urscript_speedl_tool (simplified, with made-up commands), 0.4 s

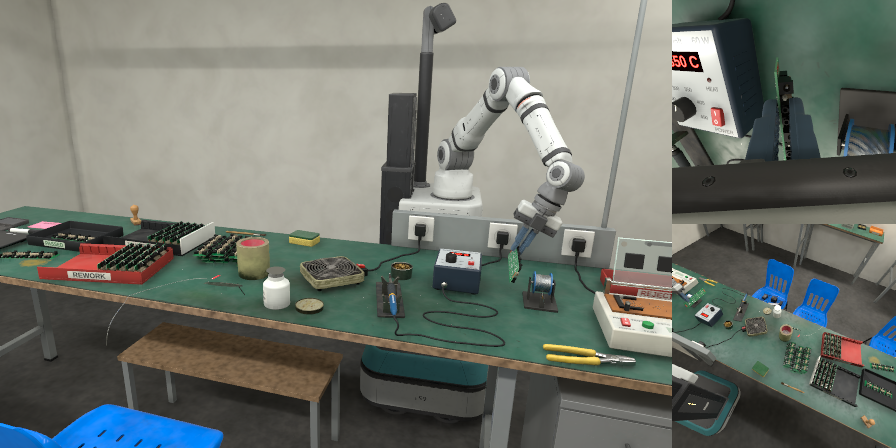R 495 448 1228, -39 91 12, 87 41 -28, 8. Base. Camera 569, 0 30 95, 100 0 0

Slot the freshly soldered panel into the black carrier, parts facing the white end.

speedl(in_tool([0.007, -0.078, -0.091, -0.64, 0.00, 0.00]), a=5)
rq_move(254)
set_base([0.000, 0.000, 0.000])
